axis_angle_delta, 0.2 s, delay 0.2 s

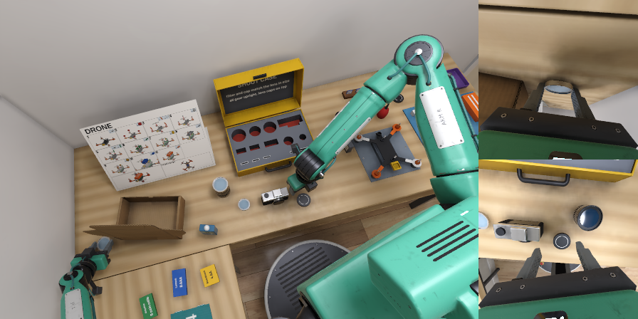R 400 -60 110, 0 0 -100, 0 -100 0, 67. L 609 680 17, 64 -26 -72, 39 92 0, 52. Base. Camera 189 226 1097, 39 -14 -91, -49 -87 -8

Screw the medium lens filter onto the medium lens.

right position: 0.0 0.0 0.0
left position: -0.3 0.2 0.5; rotation: -0.98 0.19 0.08 0.2; gripper: 4.2
base: 0.0 0.0 0.0
